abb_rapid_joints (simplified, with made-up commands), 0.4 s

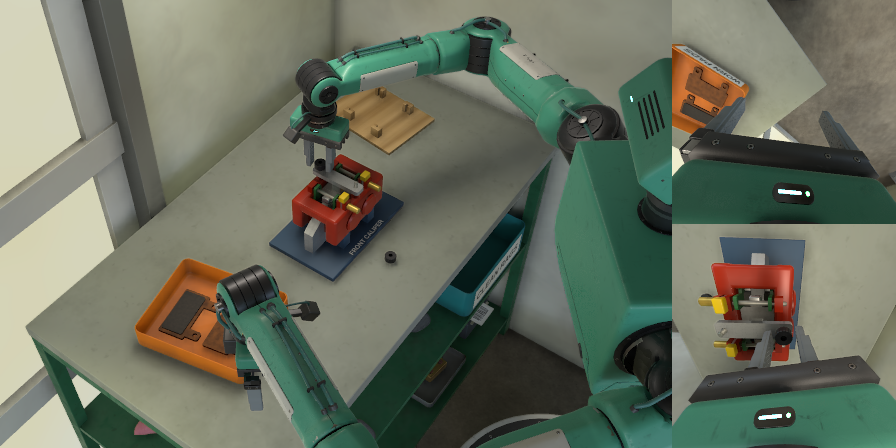R joints 59 71 -56 101 81 -95 142, 544 -477 170, 0 0 -100, 90 -43 0, 33. L joints 82 18 -77 81 80 -98 61, 653 46 202, 0 0 -100, 0 100 0, 110. Torso joints 674. Base. Camera 545 810 1415, -2 -67 -74, -100 3 0
T_ROB_R: MoveAbsJ [58.8,71.1,-56.5,101.1,81.0,-95.1,142.2], v10, fine, tool0;
T_ROB_R: g_MoveTo 33.4;
T_ROB_L: MoveAbsJ [81.6,18.3,-77.4,80.7,80.3,-98.3,60.8], v10, fine, tool0;
T_ROB_L: g_MoveTo 110.0;
Set_torso [674.2];
Set_base [0.0,0.0,0.0];

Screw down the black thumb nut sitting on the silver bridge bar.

T_ROB_R: MoveAbsJ [60.9,71.6,-59.2,101.2,81.7,-94.2,90.6], v30, fine, tool0;
Set_base [-0.1,-0.1,0.0];
